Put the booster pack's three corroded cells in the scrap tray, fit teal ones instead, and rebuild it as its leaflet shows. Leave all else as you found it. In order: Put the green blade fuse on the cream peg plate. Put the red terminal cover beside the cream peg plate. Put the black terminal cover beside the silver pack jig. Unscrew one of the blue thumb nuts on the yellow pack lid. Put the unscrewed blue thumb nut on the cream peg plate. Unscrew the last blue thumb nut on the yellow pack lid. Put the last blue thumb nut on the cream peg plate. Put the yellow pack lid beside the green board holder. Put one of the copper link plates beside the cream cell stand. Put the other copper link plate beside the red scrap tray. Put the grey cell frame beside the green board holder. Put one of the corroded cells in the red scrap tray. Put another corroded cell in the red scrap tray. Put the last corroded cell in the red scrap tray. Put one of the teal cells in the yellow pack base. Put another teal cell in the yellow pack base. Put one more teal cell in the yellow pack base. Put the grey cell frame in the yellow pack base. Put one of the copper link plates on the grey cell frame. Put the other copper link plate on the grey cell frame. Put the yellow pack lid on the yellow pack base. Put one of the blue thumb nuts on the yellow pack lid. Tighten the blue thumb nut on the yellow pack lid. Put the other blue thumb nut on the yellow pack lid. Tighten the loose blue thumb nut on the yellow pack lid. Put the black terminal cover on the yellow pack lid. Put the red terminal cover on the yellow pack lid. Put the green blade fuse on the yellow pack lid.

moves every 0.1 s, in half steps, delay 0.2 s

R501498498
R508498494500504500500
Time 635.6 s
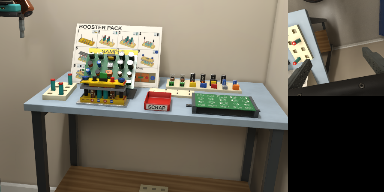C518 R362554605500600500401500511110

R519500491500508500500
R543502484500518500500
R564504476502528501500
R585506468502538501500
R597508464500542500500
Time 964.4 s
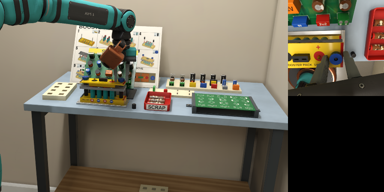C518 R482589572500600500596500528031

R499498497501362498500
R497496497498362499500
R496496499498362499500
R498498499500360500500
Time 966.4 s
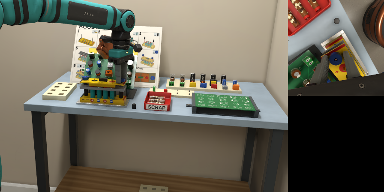C518 R482589572501600500474500404031

R498498499497368501500
R498496499500406500500
R498498499500448500490
hold
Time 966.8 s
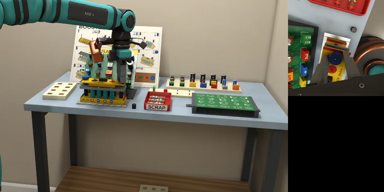C518 R482589572500600500551500414031

R497498497500494500500
hold
hold
R499498497498502499495
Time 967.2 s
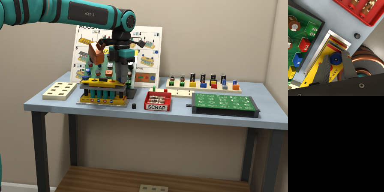C518 R482589572500600500563500423025

hold
hold
hold
hold
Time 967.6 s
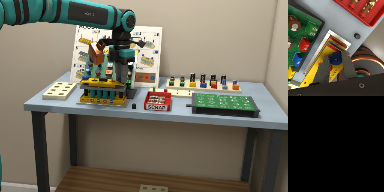C518 R482589572500600500563500422024

R497498497500544500500
R497498497500588500500
R497498497500624500500
R499498497500632500500
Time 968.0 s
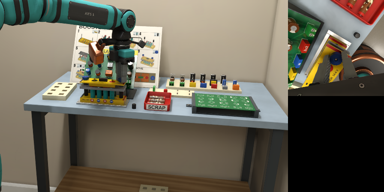C518 R482589572500600500546500411024

R499498497500634500500
R499498497500634500500
R499498497500634500500
R497496497501634498500
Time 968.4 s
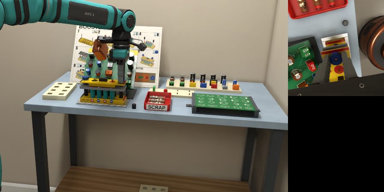C518 R482589572500600500470500405024

R497496497501634498500
R497496497501634498500
R499496497500634500500
R499496497500634500500
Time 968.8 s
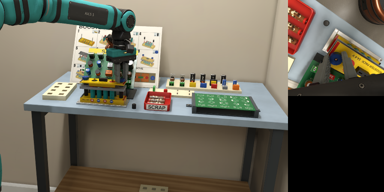C518 R482589572500600500411500454024

R499496497500634500500
R499496497501634498500
R497496497501634498500
R497496497501632498500
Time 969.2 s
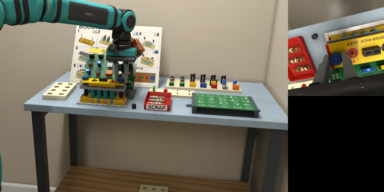C518 R482589572500600500405500532024

R499496497501632498500
R499496497500632500500
R499496497500634500500
R499496497500634500500
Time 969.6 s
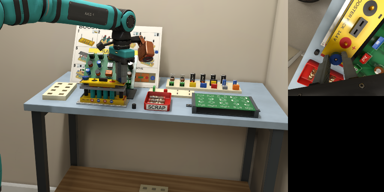C518 R482589572500600500456500590024

R499496497500634500500
R498496499500632500500
R498496499500632500500
R496496499500634500500
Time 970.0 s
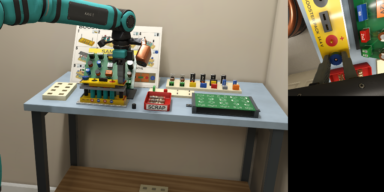C518 R482589572500600500533500594024

R497496497500634500500
R497496497500628500500
R499496497500592500500
R499498497500550500500
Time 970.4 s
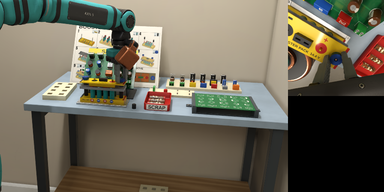C518 R482589572501600500590499544024

R499498497500518500500
R496498499500508500500
hold
hold
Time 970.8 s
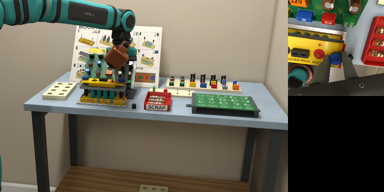C518 R482589572501600500597499523025

hold
R499498497502522501500
R499498497502538501500
R499498497502540501500
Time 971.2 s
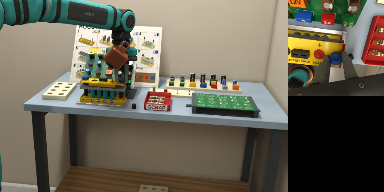C518 R482589572501600500598499520025

R498498499500524500500
R498498499500510500500
hold
R498498499500504500500
